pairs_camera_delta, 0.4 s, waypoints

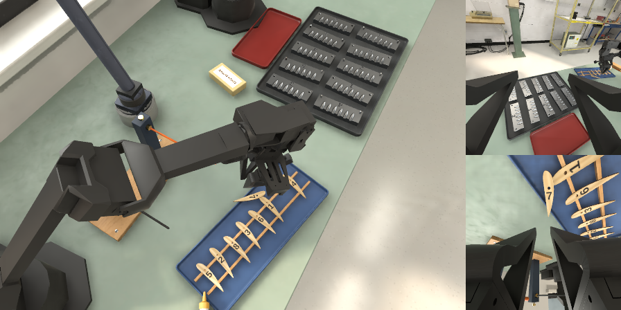R 25 53 698, -41 55 73, 27 83 -48, 18. L 200 -572 770, 51 85 -13, -83 45 -33, 66. Camera 714, 0 -50 -87

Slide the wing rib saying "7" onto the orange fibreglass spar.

R: position x=+1 y=+4 z=+14 grip=+1 | L: position x=+0 y=+0 z=+0 rotation rx=+0.0 ry=+0.0 rz=+0.0
